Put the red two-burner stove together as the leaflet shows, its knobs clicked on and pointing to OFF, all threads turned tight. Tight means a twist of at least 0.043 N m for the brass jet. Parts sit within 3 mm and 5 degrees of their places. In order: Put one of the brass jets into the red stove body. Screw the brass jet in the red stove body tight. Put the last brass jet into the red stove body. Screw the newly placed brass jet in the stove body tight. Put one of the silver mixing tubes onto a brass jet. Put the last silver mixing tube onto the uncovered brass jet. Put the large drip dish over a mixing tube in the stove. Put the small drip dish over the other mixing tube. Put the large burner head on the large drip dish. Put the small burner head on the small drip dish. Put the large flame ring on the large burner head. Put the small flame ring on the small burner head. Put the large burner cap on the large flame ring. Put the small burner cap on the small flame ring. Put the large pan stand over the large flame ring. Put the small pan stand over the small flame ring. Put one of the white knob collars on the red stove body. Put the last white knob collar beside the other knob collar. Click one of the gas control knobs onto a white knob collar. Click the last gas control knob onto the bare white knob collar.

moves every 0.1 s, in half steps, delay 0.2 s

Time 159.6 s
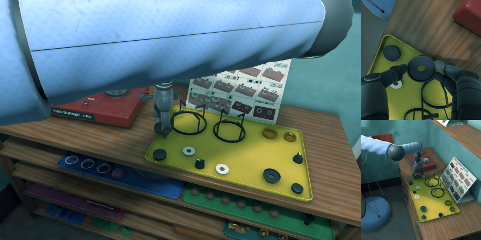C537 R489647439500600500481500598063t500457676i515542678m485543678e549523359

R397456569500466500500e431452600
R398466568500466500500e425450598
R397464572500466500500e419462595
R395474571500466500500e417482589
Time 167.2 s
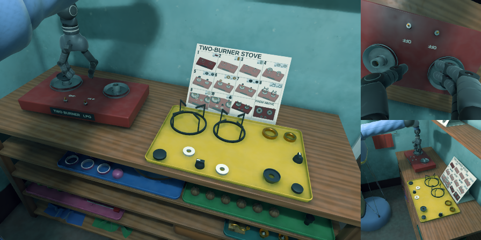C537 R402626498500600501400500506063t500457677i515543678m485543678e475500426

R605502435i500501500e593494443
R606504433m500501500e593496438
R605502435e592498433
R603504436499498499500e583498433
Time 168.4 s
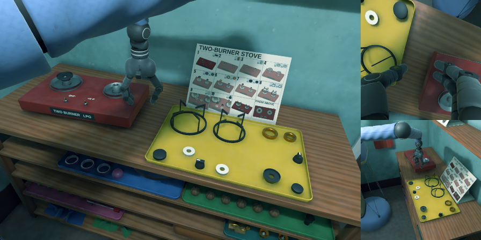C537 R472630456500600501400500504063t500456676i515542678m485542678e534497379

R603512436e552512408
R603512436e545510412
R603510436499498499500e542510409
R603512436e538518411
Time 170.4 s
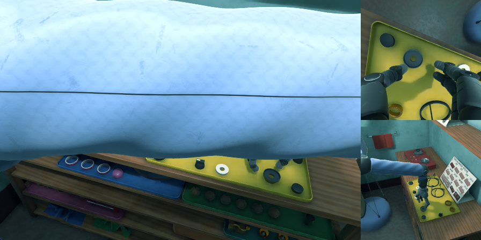C537 R582650391499600500400499501063t500456676i515542678m485542678e563518294

R506498494
R503498497
hold
R497496500
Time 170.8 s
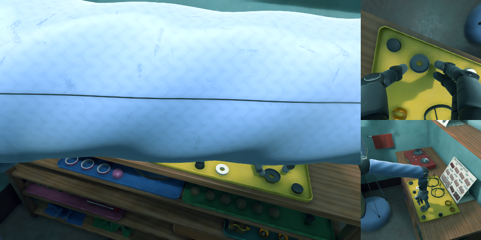C537 R586652389500600500400500501063t500456676i515542678m485542678e563519293

hold
hold
hold
hold
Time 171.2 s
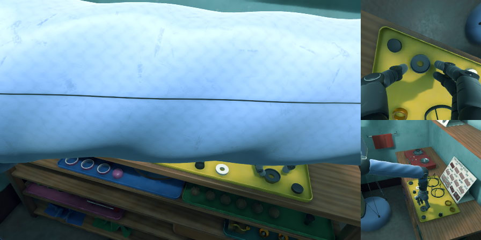C537 R586652389500600500400500501063t500456676i515542678m485542678e563519293

R496496499
R494494500
R494494500
R496496499
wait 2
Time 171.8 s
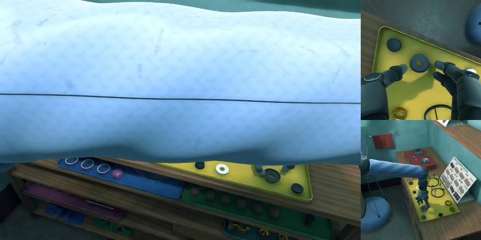C537 R585652389500600500400500501063t500456676i515542678m485542678e563519293

R503510494e500518503
R508524492
R506528492
R500522497
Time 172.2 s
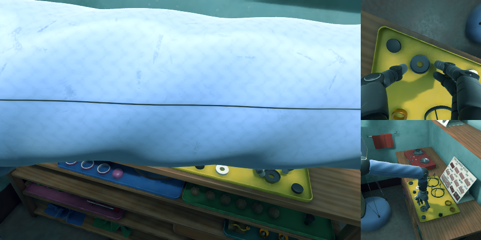C537 R586654388500600500400500501063t500456676i515542678m485542678e563520293

R497514497
hold
hold
hold
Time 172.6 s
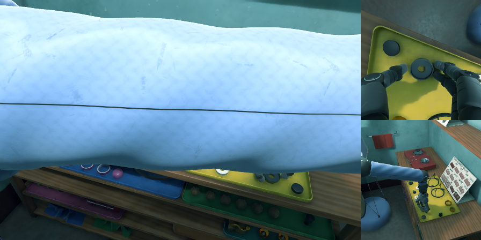C537 R587659388500600500400500501063t500456676i515542678m485542678e563523294

Rt500504500i500496500m500496500
Rt500505500i500495500m500495500
Rt500505500i500495500m500495500
Rt500505500i500495500m500495500
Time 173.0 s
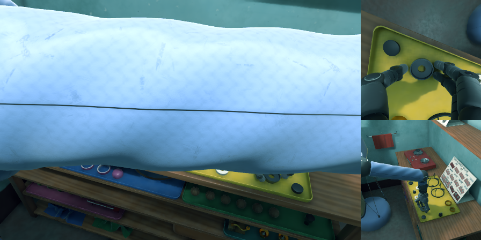C537 R587658388500600500400500501060t500458677i515540678m485541678e563523293

Rt500505500i500495500m500495500
Rt500505500i500499500m500495500
Rt500503499i500498499m500498499
Rt500507498i500495499m500496499
Rt500510497i500492498m500493498
hold
Ri500492499m500492499
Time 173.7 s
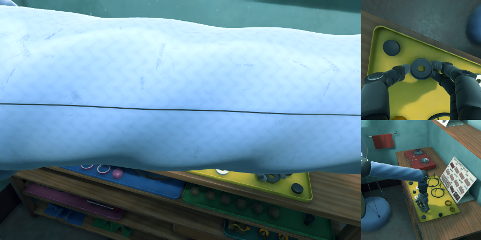C537 R587659388500600500400500501050t500464676i515536678m485536678e563523293

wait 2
R492480503
R484464510
R465460524
R443464540
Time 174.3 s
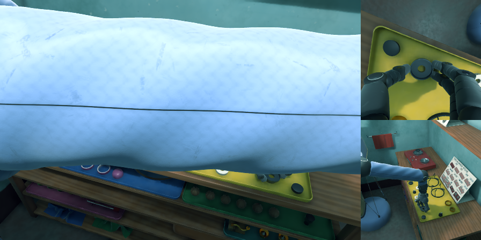C537 R586657388500600500400500501049t500464676i515535678m485536678e563522293

R424462557e500488545
R411460567500502500500e499484558
R402458572e497484565
R401460574e496486569
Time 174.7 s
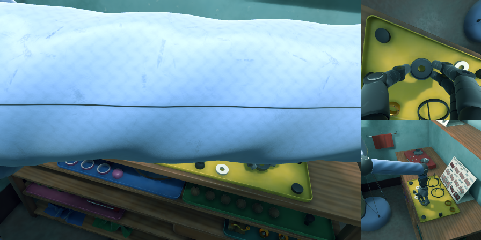C537 R576650397500600500400500501049t500464676i515535678m485536678e563520297

R402464572e493486578
R401464574499502501500
R401468574
R403472572e483492588
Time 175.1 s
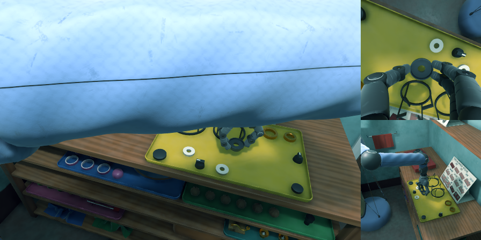C537 R555642413501600501400501502049t500464676i515535678m485536678e562516312

R401470574e480490588
R401470574e475490593
R400472575500502500500e473492592
R400476575e468492595
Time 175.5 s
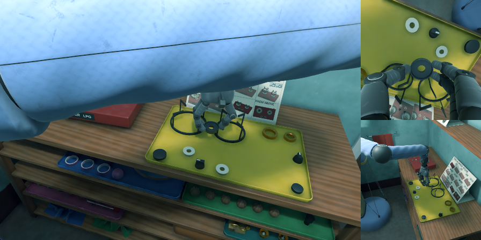C537 R534636430501600500400501503049t500464676i515535678m485536678e559513331

R398478574e461490599
R398480574e455476599
R400482575501502501500e446468602
R401484576e444480599
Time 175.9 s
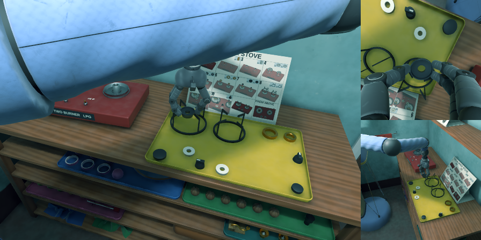C537 R512632446501600500400501504049t500464676i515535678m485536678e551510352

R400486575e441498596
R401486574e438504593
R400488575e434502589
R400488578501502501500
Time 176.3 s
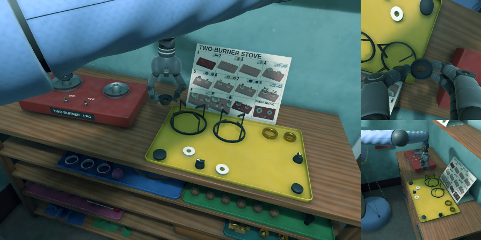C537 R490629463500600500400500505049t500464676i515535678m485536678e539505374

R398492576500502500500
R400492575e417500586
R398496574e408482584
R402498572e405484578
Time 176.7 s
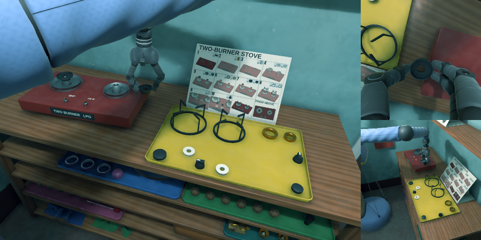C537 R469628480500600499400500506049t500464676i515535678m485536678e523506394

R415500565503502500500e414500567
R424500557e428518555
R439500544e441516542
R452502534e448514535
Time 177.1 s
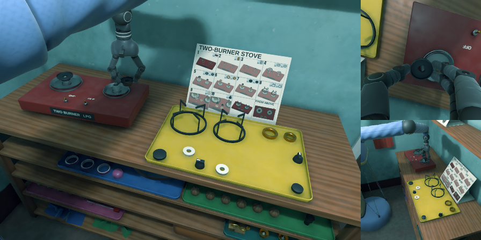C537 R448628496500600499400500506049t500464676i515535678m485536678e503502411

R465502524e465516524
R476498516
R483498509
R489498506
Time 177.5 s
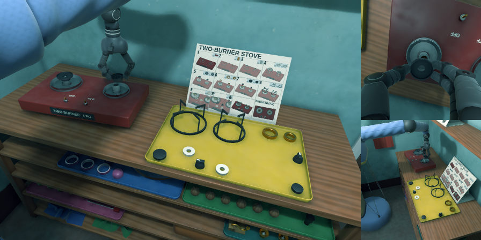C537 R438629505500600500400500507049t500464676i515535678m485536678e492505418

hold
hold
hold
hold
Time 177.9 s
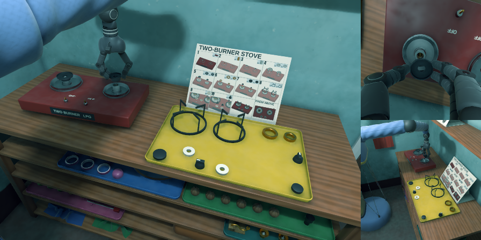C537 R435629506500600500400500506049t500464676i515535678m485536678e490505419

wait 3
R499498499
hold
hold
R499496499
hold
R499496496
R500500486
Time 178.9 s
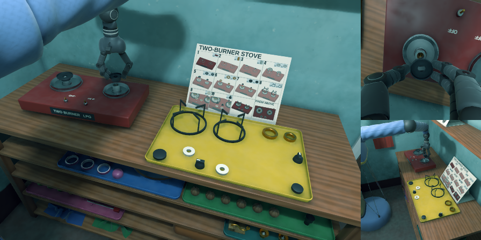C537 R436629506500600500400500506049t500464676i515535678m485536678e491506419

R500502475
R499504467499500501500
R500504469
R500510480
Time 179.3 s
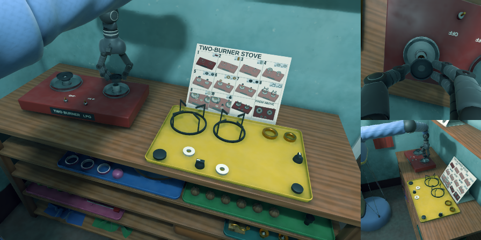C537 R436630504500600500400500507049t500464676i515535678m485536678e493506418

R499512493
R496514496
R496514499
R497508497
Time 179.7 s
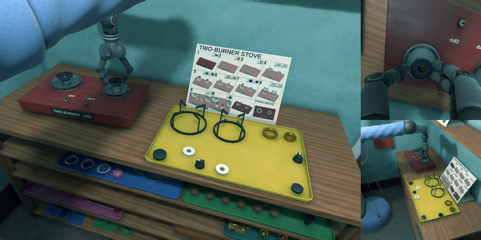C537 R436633500499600500400499507049t500464676i515535678m485536678e496507416

hold
hold
hold
hold
